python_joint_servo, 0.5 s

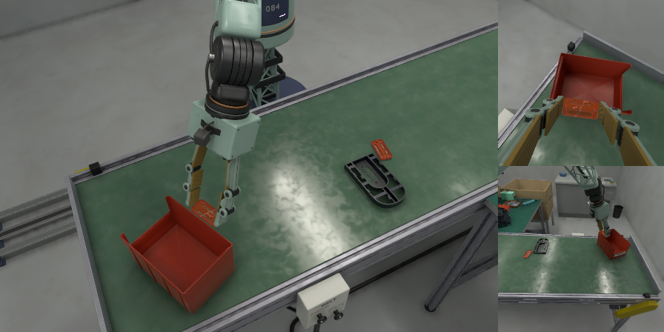R joints 29 60 65 -23 39 53, 959 -602 942, 16 -37 -92, -91 -41 1, 77. Torso joints 166. Base. Camera 1517 -712 1719, -60 24 -76, 43 90 -6
arm.servo_j([0.500, 1.045, 1.128, -0.405, 0.677, 0.928])
arm.gripper.move(0.077)
torso.move(0.166)
base.move(0.000, 0.000, 0.000)

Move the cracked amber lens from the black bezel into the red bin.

arm.servo_j([0.569, 1.206, 0.918, -0.384, 0.680, 0.851])
arm.gripper.move(0.073)
